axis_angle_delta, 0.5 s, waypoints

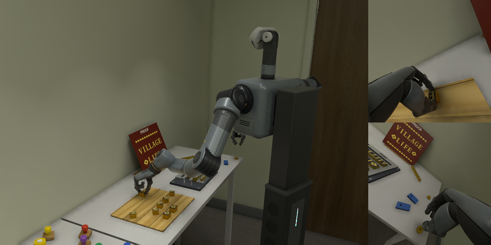R 458 -313 926, 2 0 -100, 92 40 2, 16, tips 17 31 124, 25 63 125, 6 63 125, -13 41 67. L 421 436 838, 3 2 -100, -68 -73 -4, 10, tips 16 -27 123, 25 -64 125, 6 -44 68, -13 -41 60. Base. Camera -853 1256 1613, 73 -62 -27, -64 -77 2

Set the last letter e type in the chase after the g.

right position: 0.0 0.0 0.0; thumb: 0.0 0.0 0.0; index: 0.0 0.0 0.0; middle: 0.0 0.0 0.0; ring: 0.0 0.0 -0.1
left position: 0.0 -3.5 5.0; rotation: -0.48 0.66 -0.58 1.8; gripper: 0.0; thumb: 0.2 -1.1 -0.2; index: -0.1 1.0 -0.3; middle: 0.0 0.0 -0.4; ring: 0.0 -0.1 -0.2
base: 0.0 0.0 0.0
